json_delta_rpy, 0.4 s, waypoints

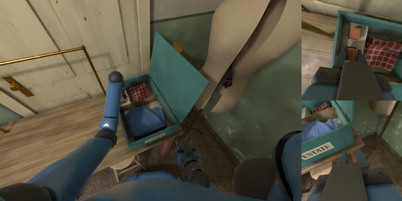R 304 -198 77, 86 0 -51, 0 -100 0, 30. L 691 159 110, 37 11 -92, 30 -95 0, 35. Base. Head -6 53. Camera 105 -7 751, 60 -6 -79, -10 -100 0

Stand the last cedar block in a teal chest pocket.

{"right": {"position": {"x": -0.1, "y": 0.1, "z": 0.0}}, "left": {"position": {"x": 0.1, "y": 0.0, "z": -8.2}, "rotation": {"roll": 0.0, "pitch": -0.2, "yaw": 0.0}, "grip": 0.27}, "base": {"forward": 0.0, "left": -0.2, "turn_left": 0.0}}
